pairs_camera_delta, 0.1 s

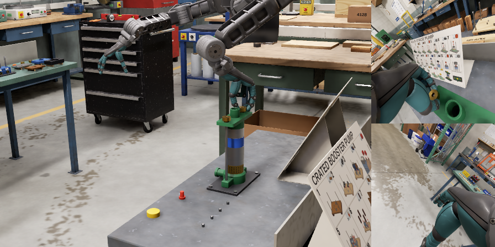R -337 -245 2335, 2 95 30, -100 3 -2, 96, tips 15 -12 123, 21 106 124, 4 106 125, -13 107 122. L 178 -50 1582, 2 96 30, -89 15 -43, 18, tips 16 -32 122, 23 -65 124, 6 -64 122, -10 -41 63. Base. Camera 663, -2 -95 -30

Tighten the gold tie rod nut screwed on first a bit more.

R: position x=+1 y=+0 z=+0 thumb thumb_x=+0 thumb_y=+0 thumb_z=+0 | L: position x=+2 y=-1 z=+0 rotation rx=-0.1 ry=-3.1 rz=-0.9 grip=+14 thumb thumb_x=-1 thumb_y=+11 thumb_z=+3 index index_x=+1 index_y=-6 index_z=+2 middle middle_x=+1 middle_y=-7 middle_z=+4 ring ring_x=+0 ring_y=+0 ring_z=+3 | base forward=+0 left=+0 turn_left=+0.0
